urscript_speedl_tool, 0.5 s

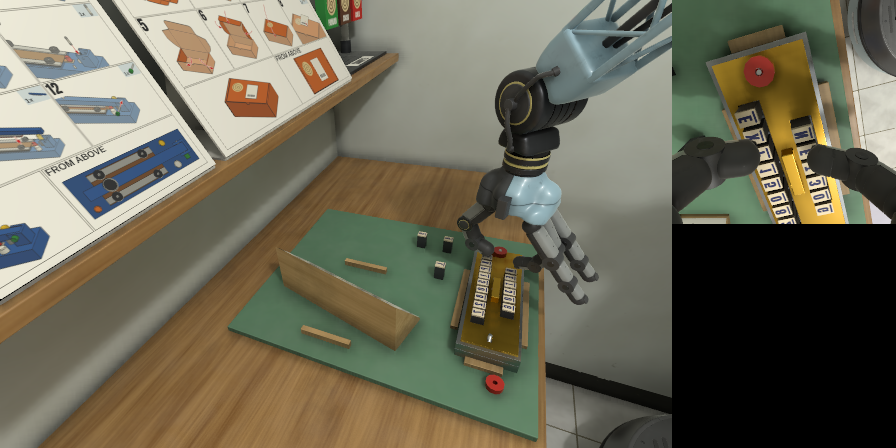R 259 427 487, 1 100 0, 73 0 -68, 34, tips 0 -30 158, 30 122 159, 0 27 160, -30 122 159. Camera 511, -4 56 83, 100 8 0

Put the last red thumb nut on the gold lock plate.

speedl(in_tool([-0.271, 0.099, 0.023, -0.04, 0.02, -0.71]), a=5)
rq_move(198)
set_thumb([0.000, 0.000, 0.000])
set_index([0.000, 0.000, 0.000])
set_middle([0.000, 0.000, 0.000])
set_ring([0.000, 0.000, 0.000])
